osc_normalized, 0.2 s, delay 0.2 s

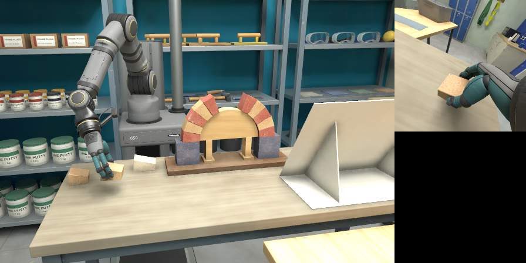R 521 -101 70, 3 39 -92, 100 -9 0, 44, tips 13 10 105, 18 66 105, 4 67 105. Base. Camera 1329 -2 423, -94 17 -30, 18 98 -1

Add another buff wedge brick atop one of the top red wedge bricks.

[-0.029, 0.076, 0.094, -0.012, -0.007, 0.000, 0.27, 0.000, 0.000, 0.000, 0.000, 0.000, 0.000, 0.000, 0.000, 0.000, 0.000, 0.000, 0.000]
